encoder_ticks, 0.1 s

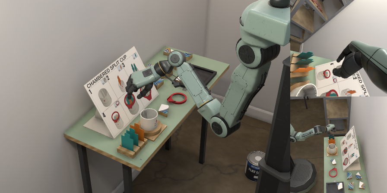R joints 5 9 118 44 -88 -64, 590 120 243, 41 15 -90, 32 90 29, 16, tips 19 29 149, 21 77 150, 8 52 90, -13 48 80. Torso joints 778. Camera -569 1154 1390, 58 -55 -60, -70 -71 -2
2101,2147,3393,2552,1052,1317,16,19,29,149,21,77,150,8,52,90,-13,48,80,778

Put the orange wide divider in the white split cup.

2098,2113,3394,2602,1041,1156,5,19,40,149,21,72,150,8,53,89,-13,48,80,778
